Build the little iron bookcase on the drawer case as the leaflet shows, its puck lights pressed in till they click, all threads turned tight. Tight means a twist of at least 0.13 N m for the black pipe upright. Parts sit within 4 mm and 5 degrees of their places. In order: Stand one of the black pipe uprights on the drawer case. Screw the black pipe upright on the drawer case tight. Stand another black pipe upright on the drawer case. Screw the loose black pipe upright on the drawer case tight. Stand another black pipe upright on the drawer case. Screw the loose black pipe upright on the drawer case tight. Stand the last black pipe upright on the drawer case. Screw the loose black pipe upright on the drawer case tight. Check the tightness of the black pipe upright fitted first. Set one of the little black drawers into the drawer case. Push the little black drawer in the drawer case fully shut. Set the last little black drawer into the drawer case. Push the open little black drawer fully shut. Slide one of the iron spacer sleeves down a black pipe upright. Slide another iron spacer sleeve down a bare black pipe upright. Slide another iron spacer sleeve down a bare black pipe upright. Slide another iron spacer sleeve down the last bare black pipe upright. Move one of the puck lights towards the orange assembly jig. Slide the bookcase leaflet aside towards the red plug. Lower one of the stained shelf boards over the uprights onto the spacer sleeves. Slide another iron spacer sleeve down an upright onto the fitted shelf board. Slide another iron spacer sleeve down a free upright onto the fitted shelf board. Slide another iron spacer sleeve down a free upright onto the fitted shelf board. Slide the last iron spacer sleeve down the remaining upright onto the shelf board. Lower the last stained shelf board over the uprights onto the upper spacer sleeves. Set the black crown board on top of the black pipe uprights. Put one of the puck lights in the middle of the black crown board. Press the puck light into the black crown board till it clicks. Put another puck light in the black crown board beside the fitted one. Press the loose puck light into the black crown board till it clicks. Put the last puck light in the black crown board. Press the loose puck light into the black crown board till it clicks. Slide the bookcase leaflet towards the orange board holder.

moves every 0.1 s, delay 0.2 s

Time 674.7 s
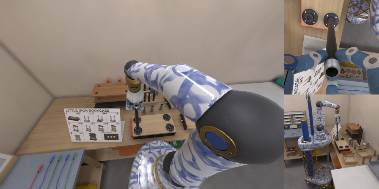C546 R493612334500600500465500406014t500485644i513507644m487508645e535531266 E494546

R500498500500552500500
R500498500500552500500
R500498500500552499500
R500498500500552499500
R500498500500552500500
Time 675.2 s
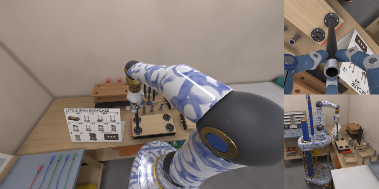C546 R493612334500600500403500477014t500485644i513507644m487508645e535531266 E494546

R501498500500551500500
R500498500500552500500
R500498500500552500500
R501498500500552500500
R501498500500552500500
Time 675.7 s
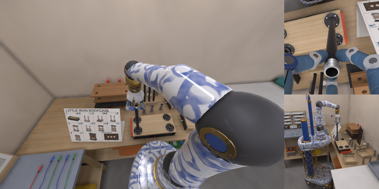C546 R493612334500600500427500568014t500485644i513507644m487508645e534531266 E494546

R501498500500552500500
R501498500500551500500
R500498500500552499500
R501498500500552499500
R501498500500552500500
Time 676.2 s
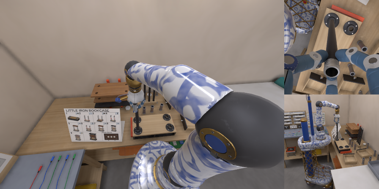C546 R493612334500600500516500599014t500485644i513507644m487508645e534531266 E494546

R501498500500552500500i466483472m534480468
R501498500500552500500
R501498500500552500500
R501498500500552500500
R501498500500551500500
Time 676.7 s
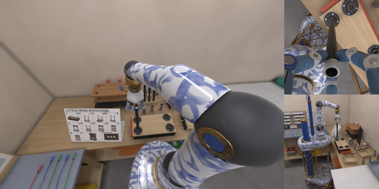C546 R493612334500600500591500542014t500485644i513507644m487508644e534531266 E494546

R501498500500552500500
R501498500500552500500
R501498500500548500500
R501498499500530500500
R501498499500511500500
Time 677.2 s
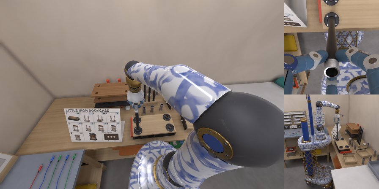C546 R493612334500600500585500448014t500485644i513507644m487508644e534531266 E494546

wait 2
Rt500521487i473487481m528483477
Rt500508496i490495495m511494494
Rt500499500i500500501m500500501
R500498500500500500500t500499500i501501500m499501500
R500499500t500499499i501501499
